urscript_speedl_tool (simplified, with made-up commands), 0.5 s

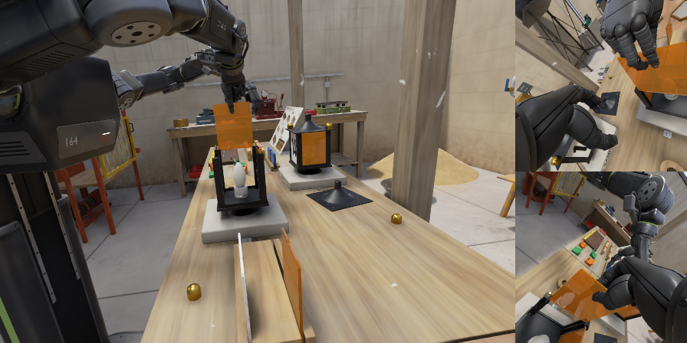R -75 25 734, 1 99 13, -9 -13 99, 0, tips 12 33 104, 20 42 105, 5 43 105, -8 35 47, -18 35 43. L -41 36 850, 0 100 0, -89 0 46, 48, tips 13 -9 105, 20 -69 105, 5 -69 105, -8 -34 55, -18 -33 50. Base. Camera 339, -2 28 96, 100 8 0

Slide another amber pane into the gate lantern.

right: speedl(in_tool([0.002, -0.002, 0.018, 0.00, 0.00, 0.00]), a=5)
right: rq_move(254)
right: set_thumb([0.000, 0.000, 0.000])
right: set_index([0.000, 0.000, 0.000])
right: set_middle([0.000, 0.000, 0.000])
right: set_ring([0.000, 0.000, 0.000])
right: set_little([0.000, 0.000, 0.000])
left: speedl(in_tool([0.000, 0.000, 0.000, 0.00, 0.00, 0.00]), a=5)
left: rq_move(104)
left: set_thumb([0.000, 0.000, 0.000])
left: set_index([0.000, 0.000, 0.000])
left: set_middle([0.000, 0.000, 0.000])
left: set_ring([0.000, 0.000, 0.000])
left: set_little([0.000, 0.000, 0.000])
set_base([0.000, 0.000, 0.000])
